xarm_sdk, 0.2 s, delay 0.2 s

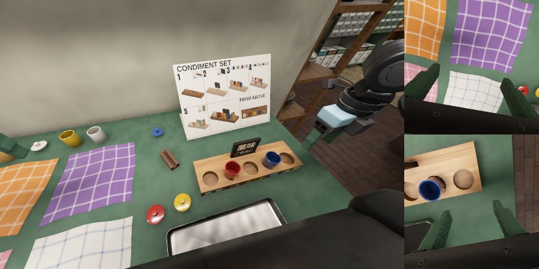R 375 -392 160, 0 -1 -100, 7 -100 1, 66. L 426 357 244, 9 1 -100, 4 -100 -1, 97. Base. Head -12 48. Camera 206 -16 462, 65 -14 -74, -21 -98 0
right.set_servo_cartesian([374.9, -392.3, 160.3, 179.2, -0.1, 4.2])
right.set_gripper_position(510)
left.set_servo_cartesian([425.6, 356.7, 244.3, -179.5, -5.2, 2.3])
left.set_gripper_position(750)
base.move(0.0, 0.0, 0.0)
head.move(-12.0, 48.1)

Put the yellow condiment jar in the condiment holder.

right.set_servo_cartesian([375.2, -392.1, 160.3, 179.2, -0.1, 4.2])
left.set_servo_cartesian([497.0, 385.0, 207.5, -179.4, -11.3, 4.8])
left.set_gripper_position(704)
base.move(-0.1, 0.2, 0.0)
